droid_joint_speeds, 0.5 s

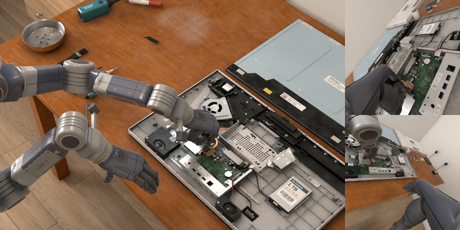R joints -71 56 39 97 -53 -98 6, 463 54 168, 0 0 -100, 100 0 0, 96, tips 15 -12 123, 21 106 124, 4 106 125, -13 107 122, -28 104 102. L joints 39 62 -68 73 32 -73 43, 644 267 46, 0 0 -100, -96 -27 0, 0, tips 21 -44 80, 17 -48 125, 6 -43 74, -10 -40 66, -22 -39 60. Torso joints 476. Camera 660 -754 1363, -7 65 -76, 100 7 -3

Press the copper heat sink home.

[0.00, 0.00, 0.00, 0.00, 0.00, 0.00, 0.00, 0.00, 0.000, 0.000, 0.000, 0.000, 0.000, 0.000, 0.000, 0.000, 0.000, 0.000, 0.000, 0.000, 0.000, 0.000, 0.000, -0.03, 0.00, 0.00, -0.03, -0.01, 0.02, 0.01, 1.00, 0.000, 0.000, 0.000, 0.000, 0.000, 0.000, 0.000, 0.000, 0.000, 0.000, 0.000, 0.000, 0.000, 0.000, 0.000, 0.000]
